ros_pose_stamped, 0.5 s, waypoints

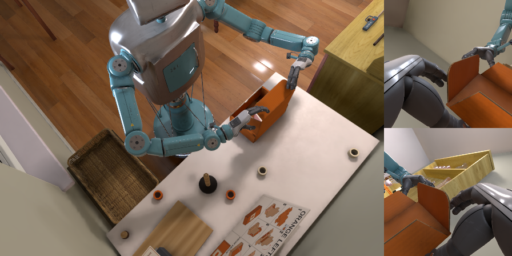R 569 19 1024, 44 72 -54, 6 57 82, 85, tips 15 -3 124, 21 96 125, 4 97 125. L 579 227 1024, 37 -76 -53, 0 57 -82, 85, tips 15 4 125, 21 -97 126, 4 -97 125. Base. Camera 796 -459 2021, -37 24 -90, 72 69 -11
right_pose: {position: {x: 0.5687, y: 0.0193, z: 1.0238}, orientation: {x: 0.128, y: 0.867, z: 0.444, w: 0.187}}
right_gripper: {position: 0.0847}
right_thumb: {thumb_x: 0.0151, thumb_y: -0.0031, thumb_z: 0.1241}
right_index: {index_x: 0.0210, index_y: 0.0962, index_z: 0.1247}
right_middle: {middle_x: 0.0041, middle_y: 0.0970, middle_z: 0.1248}
left_pose: {position: {x: 0.5793, y: 0.2274, z: 1.0242}, orientation: {x: -0.085, y: 0.871, z: -0.455, w: 0.167}}
left_gripper: {position: 0.0854}
left_thumb: {thumb_x: 0.0148, thumb_y: 0.0037, thumb_z: 0.1247}
left_index: {index_x: 0.0209, index_y: -0.0968, index_z: 0.1256}
left_middle: {middle_x: 0.0041, middle_y: -0.0965, middle_z: 0.1253}
base: {forward: 0.0000, left: 0.0000, turn_left: 0.000}

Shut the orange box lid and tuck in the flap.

right_pose: {position: {x: 0.5533, y: 0.0364, z: 1.0028}, orientation: {x: 0.122, y: 0.867, z: 0.444, w: 0.189}}
right_thumb: {thumb_x: 0.0152, thumb_y: -0.0030, thumb_z: 0.1242}
right_index: {index_x: 0.0210, index_y: 0.0972, index_z: 0.1257}
right_middle: {middle_x: 0.0041, middle_y: 0.0971, middle_z: 0.1248}
left_pose: {position: {x: 0.5634, y: 0.2113, z: 1.0027}, orientation: {x: -0.091, y: 0.870, z: -0.455, w: 0.167}}
left_gripper: {position: 0.0850}
left_thumb: {thumb_x: 0.0148, thumb_y: 0.0036, thumb_z: 0.1248}
left_index: {index_x: 0.0208, index_y: -0.0963, index_z: 0.1255}
left_middle: {middle_x: 0.0041, middle_y: -0.0967, middle_z: 0.1253}
base: {forward: -0.0001, left: 0.0004, turn_left: 0.000}
